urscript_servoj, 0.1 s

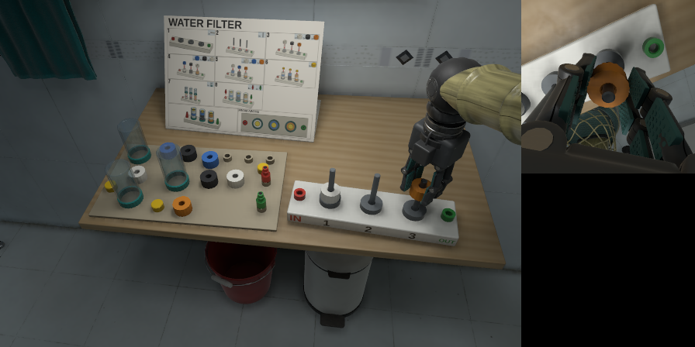R joints 136 45 30 97 -60 -67 61, 762 -391 117, 0 0 -100, -53 -85 0, 38. Torso joints 584. Base. Camera 159 -322 722, 63 29 -72, 36 -93 -6
servoj([2.3764, 0.7940, 0.5321, 1.6946, -1.0403, -1.1649, 1.0566])
rq_move(170)
set_torso([0.584])
set_base([0.000, 0.000, 0.0000])

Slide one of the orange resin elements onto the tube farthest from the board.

servoj([2.3429, 0.7939, 0.5187, 1.7069, -1.0620, -1.1154, 1.0694])
rq_move(173)
